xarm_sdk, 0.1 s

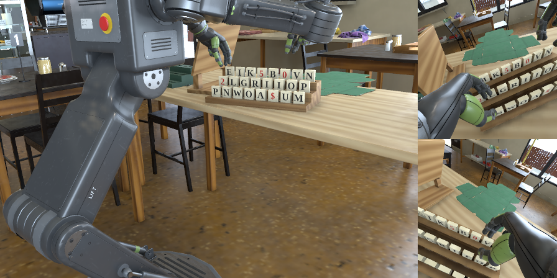R 605 -143 974, -8 34 -94, 98 19 -1, 30, tips 15 24 124, 24 69 126, 6 69 125, -10 40 66, -21 39 60. L 489 61 932, 6 -33 -94, -98 -19 1, 30, tips 15 -24 124, 23 -69 125, 7 -69 125, -10 -40 66, -21 -39 60. Base. Camera -625 -878 1127, 70 64 -32, 67 -74 -4
right.set_servo_cartesian([605.3, -142.8, 974.0, -179.3, -20.3, 100.9])
right.set_gripper_position(264)
right.move_thumb(15.0, 24.3, 124.2)
right.move_index(23.6, 69.2, 125.7)
right.move_middle(5.9, 69.0, 125.5)
right.move_ring(-10.1, 40.1, 66.5)
right.move_little(-21.4, 39.0, 59.7)
left.set_servo_cartesian([489.0, 61.0, 932.4, 179.5, -19.5, -78.8])
left.set_gripper_position(262)
left.move_thumb(14.8, -24.3, 124.4)
left.move_index(23.3, -68.9, 124.9)
left.move_middle(6.7, -68.8, 124.9)
left.move_ring(-10.1, -40.3, 65.9)
left.move_little(-21.4, -39.1, 59.6)
base.move(0.0, 0.0, 0.0)

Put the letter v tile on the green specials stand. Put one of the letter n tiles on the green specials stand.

right.set_servo_cartesian([639.7, -148.4, 957.7, -179.7, -20.2, 100.9])
right.set_gripper_position(263)
right.move_thumb(15.2, 24.2, 124.2)
right.move_index(23.6, 69.4, 125.7)
right.move_middle(5.9, 68.4, 125.4)
right.move_ring(-10.2, 40.2, 66.0)
right.move_little(-21.1, 39.3, 59.6)
left.set_servo_cartesian([493.6, 57.2, 902.6, 179.8, -19.6, -78.8])
left.set_gripper_position(261)
left.move_thumb(14.7, -24.5, 123.7)
left.move_index(23.3, -69.1, 125.0)
left.move_middle(6.8, -69.0, 125.0)
left.move_little(-21.1, -39.1, 59.7)
base.move(0.0, 0.1, 0.0)
